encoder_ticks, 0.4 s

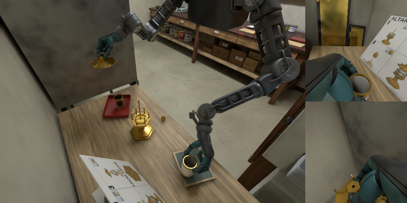R joints 39 14 -41 98 -9 -84 112, 675 -88 369, 61 39 -69, 54 -84 0, 13, tips 15 27 124, 15 66 126, 7 45 62, -10 43 56. L joints 8 46 -32 84 -13 -57 148, 567 486 88, 69 -4 -73, -6 -100 0, 50, tips 16 -12 125, 23 -77 126, 6 -77 125, -10 -40 60. Torso joints 529. Camera 847 652 690, -40 -63 -66, -84 55 -2
2496,2210,1587,3167,1947,1089,3323,13,15,27,124,15,66,126,7,45,62,-10,43,56,2140,2572,1689,3009,1896,1402,3729,50,16,-12,125,23,-77,126,6,-77,125,-10,-40,60,529

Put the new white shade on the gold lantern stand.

2496,2210,1587,3167,1947,1089,3322,0,18,48,118,18,45,119,7,45,62,-10,43,56,2150,2624,1693,3152,1963,1315,3665,35,16,-29,123,22,-68,125,6,-67,123,-10,-42,57,530
